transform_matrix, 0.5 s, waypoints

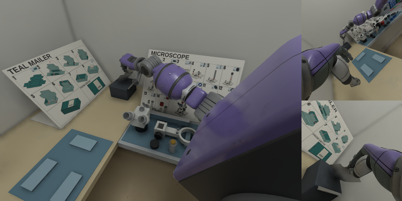R 643 -575 926, 53 -39 -75, 83 5 56, 0, tips 15 40 123, 21 51 125, 4 51 124, -13 47 121. L 603 75 978, -1 -25 -97, 6 97 -25, 65, tips 15 -7 124, 21 -87 125, 4 -87 125, -13 -87 122. Base. Head -56 38. Camera 152 -72 1265, 44 -66 -61, -83 -56 0
right matrix: 0.183 0.825 0.534 0.643 0.919 0.049 -0.390 -0.575 -0.348 0.563 -0.750 0.926; gripper: 0.000; thumb: 0.015 0.040 0.123; index: 0.021 0.051 0.125; middle: 0.004 0.051 0.124; ring: -0.013 0.047 0.121
left matrix: -0.998 0.061 -0.015 0.603 0.062 0.965 -0.254 0.075 -0.001 -0.254 -0.967 0.978; gripper: 0.065; thumb: 0.015 -0.007 0.124; index: 0.021 -0.087 0.125; middle: 0.004 -0.087 0.125; ring: -0.013 -0.087 0.122
base: 0.000 0.000 0.000
head: -0.979 0.661

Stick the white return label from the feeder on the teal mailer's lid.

right matrix: 0.205 0.787 0.582 0.640 0.920 0.047 -0.389 -0.576 -0.333 0.615 -0.715 0.967; thumb: 0.016 0.045 0.122; index: 0.021 0.048 0.124; middle: 0.005 0.050 0.124
left matrix: -0.998 0.061 -0.015 0.603 0.062 0.965 -0.254 0.075 -0.001 -0.254 -0.967 0.979; index: 0.021 -0.086 0.125
